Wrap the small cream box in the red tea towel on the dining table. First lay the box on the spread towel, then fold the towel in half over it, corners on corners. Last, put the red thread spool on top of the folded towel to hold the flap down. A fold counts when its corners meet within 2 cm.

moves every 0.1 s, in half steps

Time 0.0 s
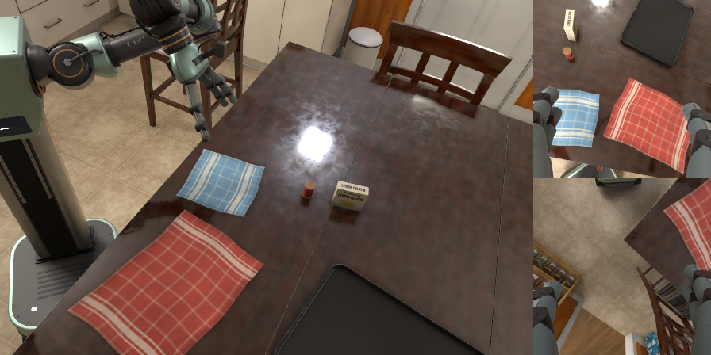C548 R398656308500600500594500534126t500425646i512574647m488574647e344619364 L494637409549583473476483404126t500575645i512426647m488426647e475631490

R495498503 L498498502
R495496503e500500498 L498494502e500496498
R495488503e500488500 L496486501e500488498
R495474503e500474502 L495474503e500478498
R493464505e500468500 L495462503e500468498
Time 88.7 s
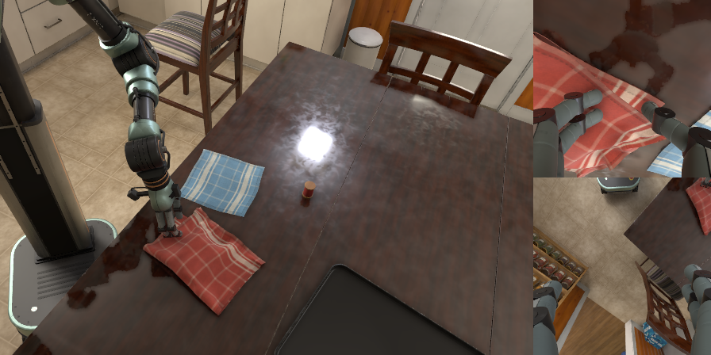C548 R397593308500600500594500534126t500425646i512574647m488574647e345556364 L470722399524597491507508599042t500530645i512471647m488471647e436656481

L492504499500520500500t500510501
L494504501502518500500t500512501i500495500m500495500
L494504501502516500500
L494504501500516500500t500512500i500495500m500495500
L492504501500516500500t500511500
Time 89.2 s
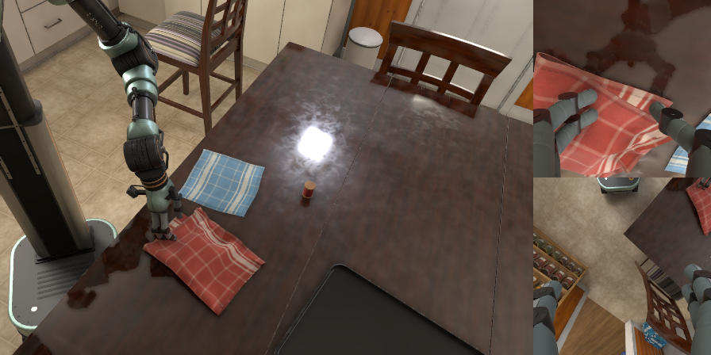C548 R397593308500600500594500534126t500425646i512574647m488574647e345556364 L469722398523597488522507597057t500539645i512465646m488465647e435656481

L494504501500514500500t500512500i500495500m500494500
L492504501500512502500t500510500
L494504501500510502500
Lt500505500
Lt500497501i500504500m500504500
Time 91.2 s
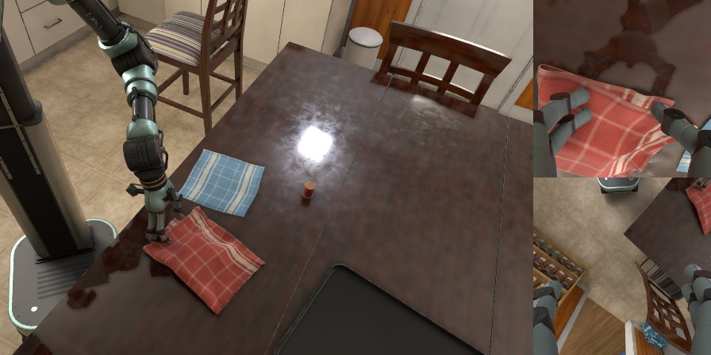C548 R397593308500600500594500534126t500425646i512574647m488574647e345556364 L468722397521597487530506595067t500541645i512456646m488459647e435656482

Lt500511501i500499500
L499492506t500517500i500496500m500492500
L499474506t500521499i500493500m500489500
L504456503t500513499
L508446503496500501500t500501500
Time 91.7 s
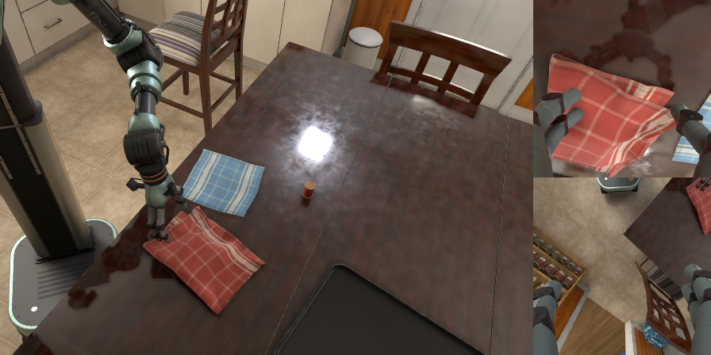C548 R398593308500600500594500534126t500425646i512574647m488574647e345556364 L468716398521597487530506595096t500562645i512448647m488449647e438655483

L521452509489500506500t500493501
L540466518482502513500
L551480524479502517500
L549488524479502517500
L536492516484500512500
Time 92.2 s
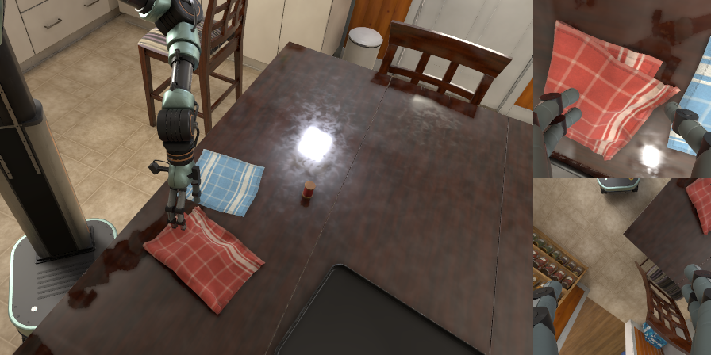C548 R398593308500600500594500534126t500425646i512574647m488574647e344556364 L479710402510595472529525592090t500555646i512447646m488448647e463629493

L517494507491500505500
hold
hold
hold
L491516505
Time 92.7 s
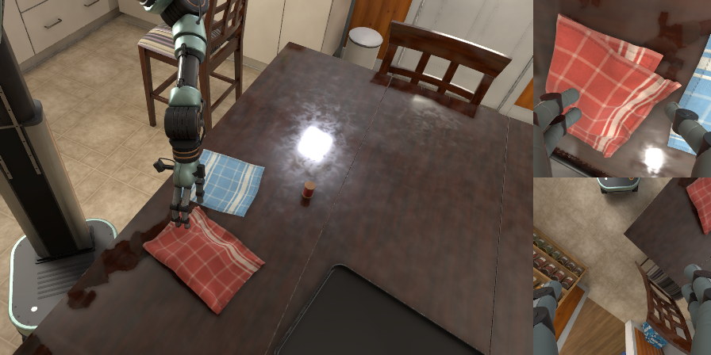C548 R397593308500600500594500534126t500425646i512574647m488574647e344556364 L480710402509595469529527592090t500554646i512447646m488448647e466623493

L487534504
L485538504
L488528500
L492522501
L494518499
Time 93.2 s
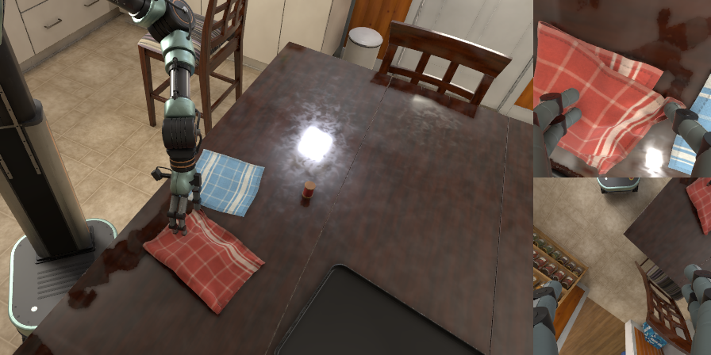C548 R397593308500600500594500534126t500425646i512574647m488574647e344556364 L478718402509595469529527592090t500554646i512447646m488448647e458634493

L490512498
L482504497
L475504494t500499500
L473504494
L473502494
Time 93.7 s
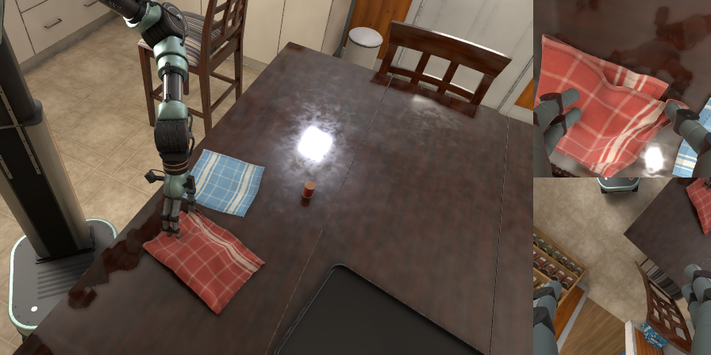C548 R398593308500600500594500534126t500425646i512574647m488574647e345556364 L474719401509595470530526592091t500555645i512447646m488448647e453639493

L473502494t500498500
L473502492
L475502494
L480502497
L490498498
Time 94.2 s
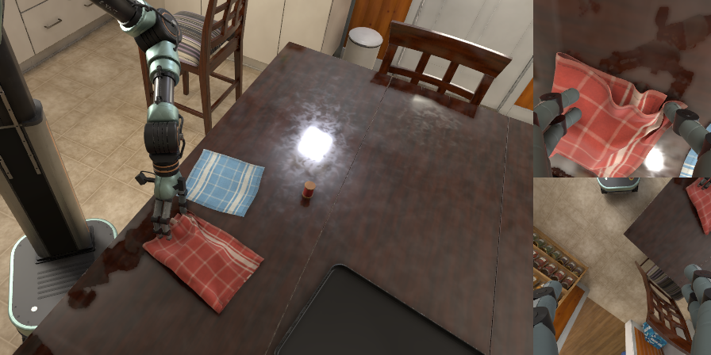C548 R397593308500600500594500534126t500425646i512574647m488574647e344556364 L469719399509595470530526592090t500554645i512447646m488448647e449643492

L496486501t500499501
L498470502
L498458502
L496454501t500501500
L496456501
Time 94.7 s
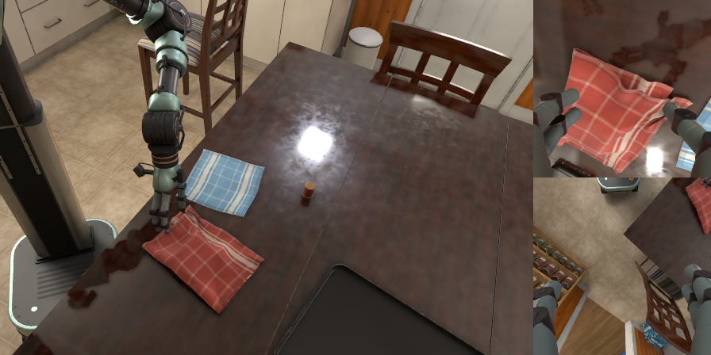C548 R398593308500600500594500534126t500425646i512574647m488574647e344556364 L468711399509595469529527592089t500553646i512447646m488448647e455636494

L496462501
L498476502
L498490502
hold
hold
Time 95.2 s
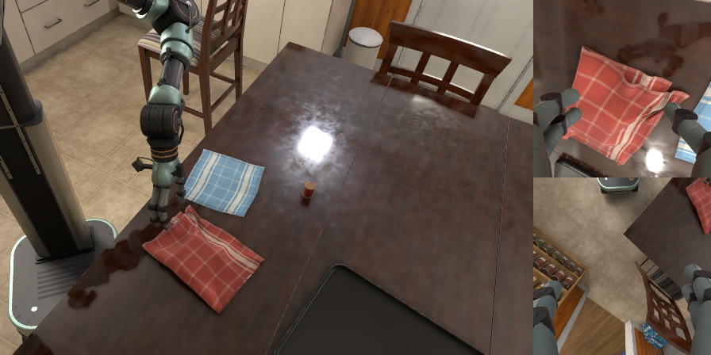C548 R398593308500600500594500534126t500425646i512574647m488574647e344556364 L468707399509595469529527592090t500554646i512447646m488448647e460631494

L510496475
L524494449
L531494432
L532494424
L532494422
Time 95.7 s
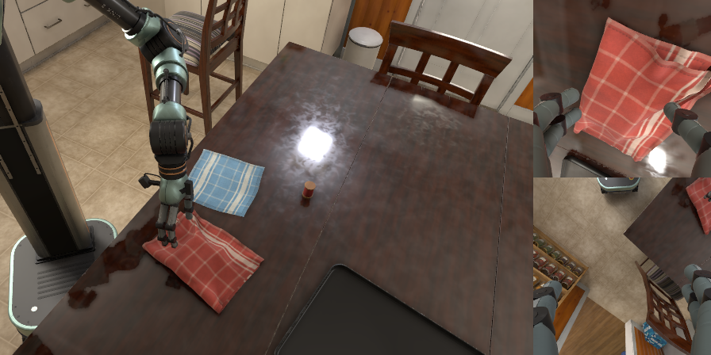C548 R398593308500600500594500534126t500425646i512574647m488574647e344556364 L476706384508595469529527592090t500554646i512447646m488448647e454644482

L534492422
L533492428
L529494434
L520502452
L511508471
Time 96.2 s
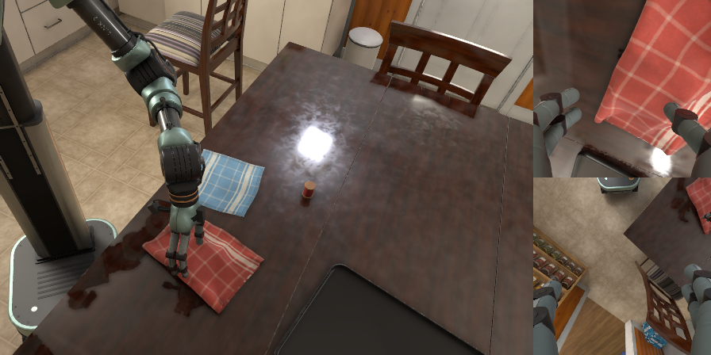C548 R398593308500600500594500534126t500425646i512574647m488574647e344556364 L483706368508595470529527592090t500554646i512447646m488448647e449653461

L504514488
L501516496
L498518502
L498516502
L498512502
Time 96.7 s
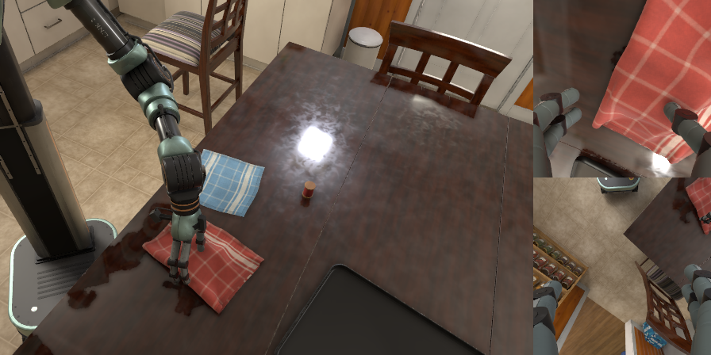C548 R398593308500600500594500534126t500425646i512574647m488574647e344556364 L484711367509595469529527592090t500554646i512447646m488448647e447654458

hold
hold
hold
L494500497
L489500490
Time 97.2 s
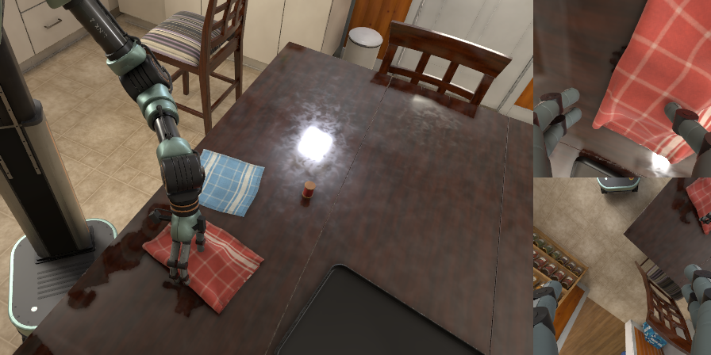C548 R398593308500600500594500534126t500425646i512574647m488574647e345556364 L484711366509595470529526592091t500555646i512447646m488448647e447655457

L486500486t500499500
L484500485
L484500483
L484500483t500498500
L484500483t500498500
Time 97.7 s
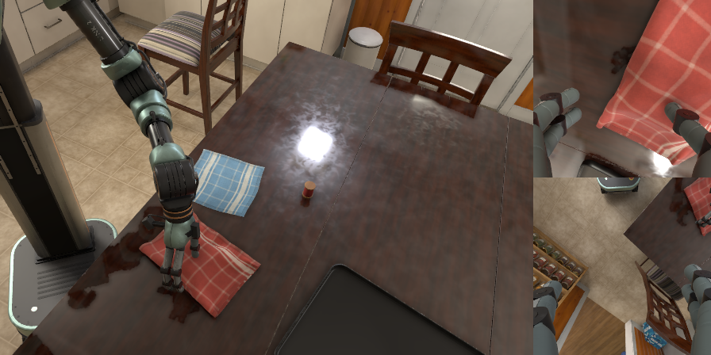C548 R397593308500600500594500534126t500425646i512574647m488574647e345556364 L481711362509595470529526592091t500555645i512447646m488448647e444656453

L484500485t500498500
L486498486t500498500
L486498486
L489498490
hold
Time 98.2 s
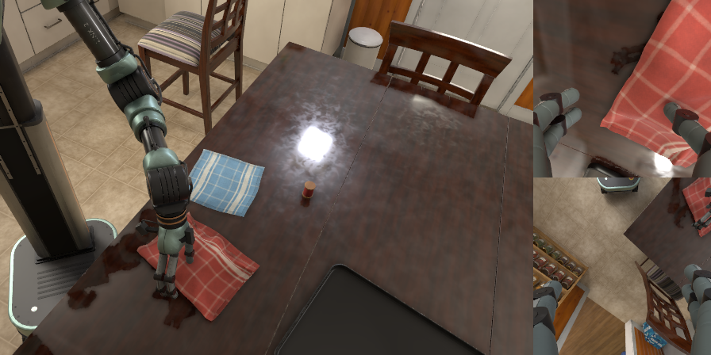C548 R398593308500600500594500534126t500425646i512574647m488574647e345556364 L478711358509595470529527592089t500554645i512447646m488448647e441657449

hold
Lt500499501
hold
L498496502
L497482506
L496466512
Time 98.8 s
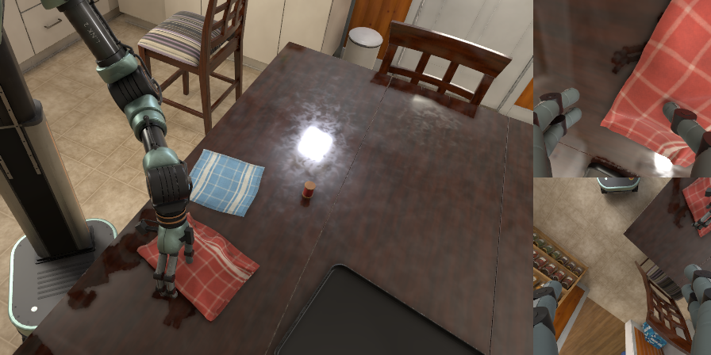C548 R398593308500600500594500534126t500425646i512574647m488574647e344556364 L478710359509595469529527592089t500553646i512447646m488448647e442657450

L494470540t500501500
L489486569
L486500591
L485504597
L485506599
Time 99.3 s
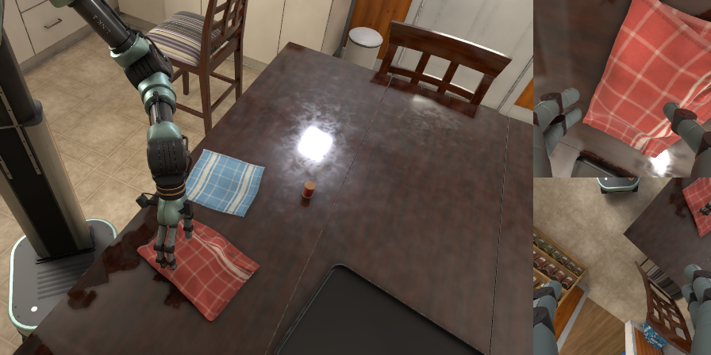C548 R398593308500600500594500534126t500425646i512574647m488574647e345556364 L476707376509595469529527592089t500554646i512447646m488448647e448653470

L486506593
L485510583
L485512569
L490516553
L492516541
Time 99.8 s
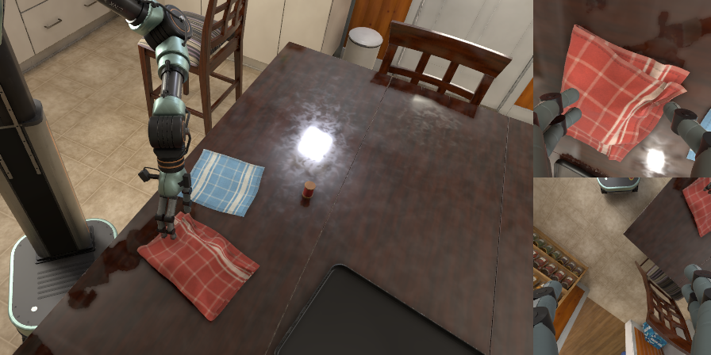C548 R398593308500600500594500534126t500425646i512574647m488574647e344556364 L473710395509595469529527592089t500554646i512447646m488448647e456638490

L494510525
hold
hold
hold
L498512502
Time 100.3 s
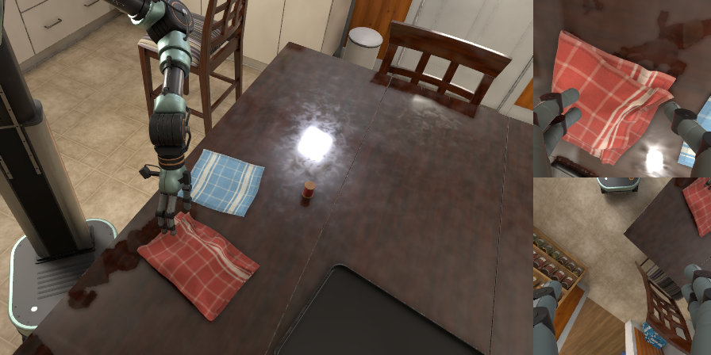C548 R398593308500600500594500534126t500425646i512574647m488574647e344556364 L472712398509595469529527592089t500554646i512447646m488448647e457636493

L496526501
L496528501
L496522501
L496516501
L494512501
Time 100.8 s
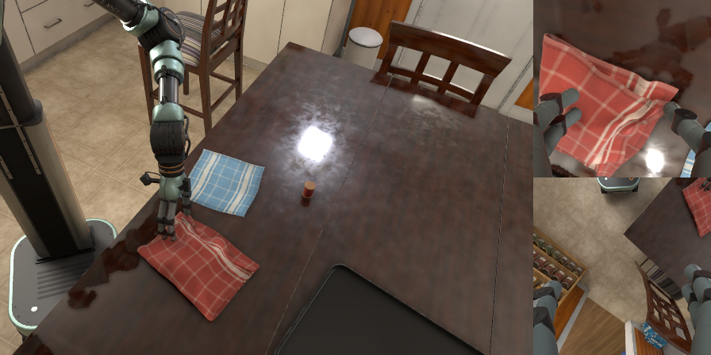C548 R398593308500600500594500534126t500425646i512574647m488574647e344556364 L472718398509595469529527592090t500554646i512447646m488448647e451642492

L496506501
L495504503
L491504507t500501500
L486504510
L484504512t500501499
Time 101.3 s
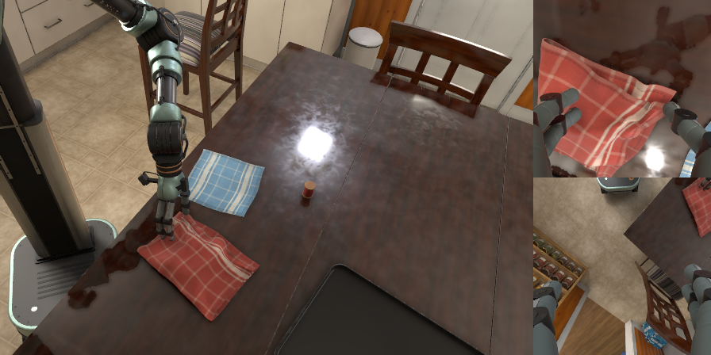C548 R397593308500600500594500534126t500425646i512574647m488574647e345556364 L470719399509595470530526592088t500553646i512447646m488448647e450642492

L484504512
L484502510t500502499
L487502508t500503500
L491500507
L495498505
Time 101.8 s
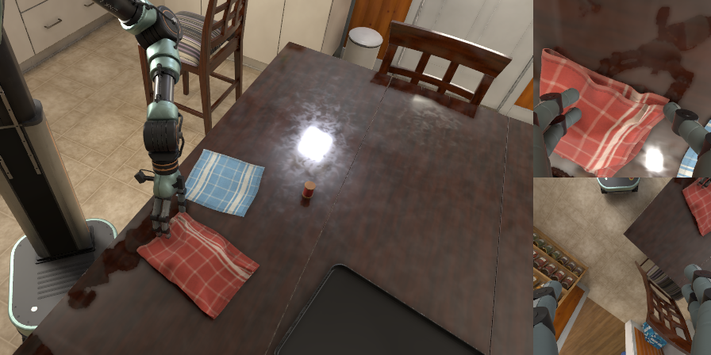C548 R397593308500600500594500534126t500425646i512574647m488574647e344556364 L468719400509595470529526592089t500553645i512447646m488448647e449642494

L497490504t500503501
L498478502
L500460502t500501500
L504450503t500499500
L508450499t500498500
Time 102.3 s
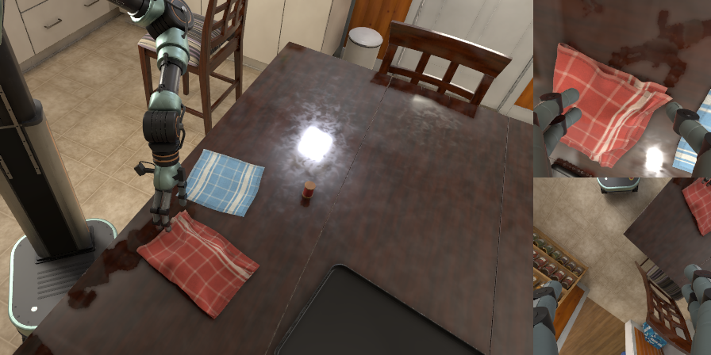C548 R398593308500600500594500534126t500425646i512574647m488574647e344556364 L469711401509595469529527592091t500555646i512447646m488448647e456635495

L510460498
L509474497
hold
hold
hold
hold
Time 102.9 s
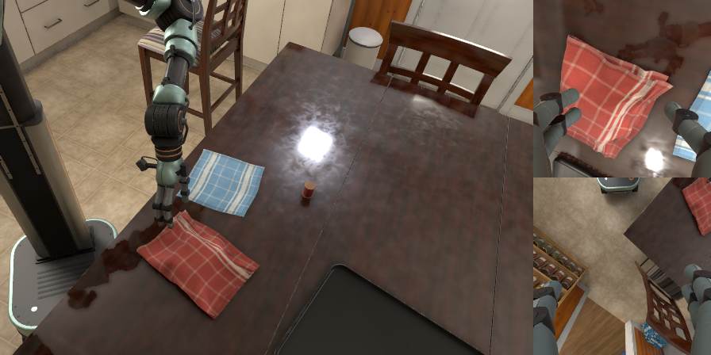C548 R398593308500600500594500534126t500425646i512574647m488574647e344556364 L471707400509595469529527592090t500554646i512447646m488448647e463628494

L496498499497498504500
L491498495495496507500
L486498488492492513500
L481498481487490518500
L480496475482486524500
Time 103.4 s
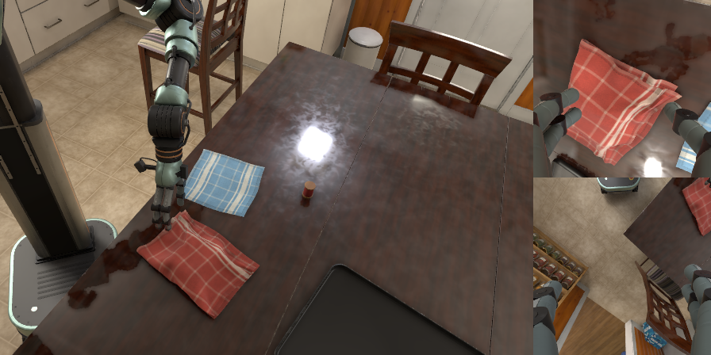C548 R398593308500600500594500534126t500425646i512574647m488574647e344556364 L468707397502593464522535591090t500554646i512447646m488448647e463628494

L479494468480480527500
L482488463475476531500
L486482457472470534500
L493476452470464538500
L504470448465460541500
